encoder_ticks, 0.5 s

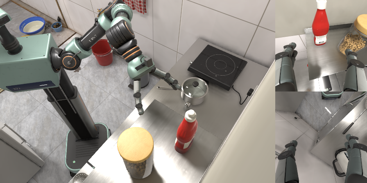R joints 57 0 58 0 -116 -90, 657 -236 1214, 0 0 -100, 0 100 0, 126, tips 0 -75 146, 12 74 147, -12 74 147. L joints 23 126 94 -82 66 -55, 480 600 1657, 69 40 -60, 50 -87 -1, 126, tips 0 75 145, 12 -74 147, -12 -74 147. Torso joints 937. Camera 874 531 2272, -57 1 -82, 11 99 -7
2702,2048,2710,2047,733,1024,126,0,-75,146,12,74,147,-12,74,147,2311,3479,3120,1110,2794,1419,126,0,75,145,12,-74,147,-12,-74,147,937

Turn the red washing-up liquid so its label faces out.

2701,2047,2712,2047,731,1024,126,0,-75,146,12,74,147,-12,74,147,2120,3615,3079,985,2686,1715,126,0,75,145,12,-74,147,-12,-74,147,937
